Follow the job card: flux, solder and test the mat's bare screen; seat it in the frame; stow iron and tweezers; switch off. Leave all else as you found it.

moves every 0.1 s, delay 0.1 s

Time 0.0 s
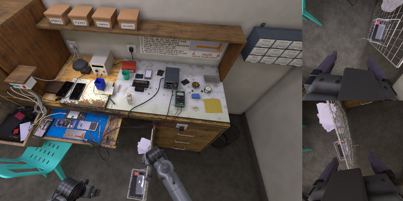C556 R505729289500600500599500486094e548652213 L421720256500600500599500486094e441647175 E508556

hold
E491507
E470521
E449536
E444540
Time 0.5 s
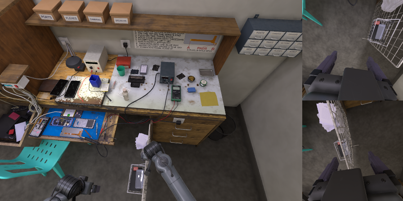C558 R504730290500600500599500490094e550653215 L421721254500600500599500490094e444648173 E502560

E459529
hold
hold
hold
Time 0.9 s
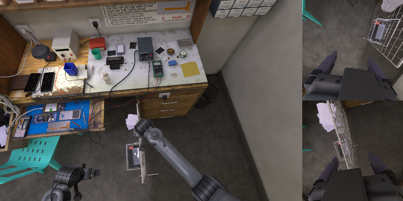C565 R492726292500600500600500509094e552649228 L418717240500600500600500509094e456644166 E494566

hold
hold
hold
R507495503505499501460 L506497505500500500460
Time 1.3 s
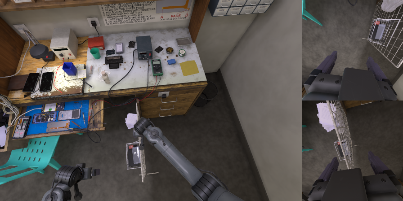C566 R491726292500600500599500510094e552649228 L418717240500600500599500510094e457644165 E494566

R515490506511498503460 L514494511500500500460
R528484508518497504460 L525491518500500500460
R535477511524495506500 L531489523500500500460
R539471512527494507460 L534488526500500500460
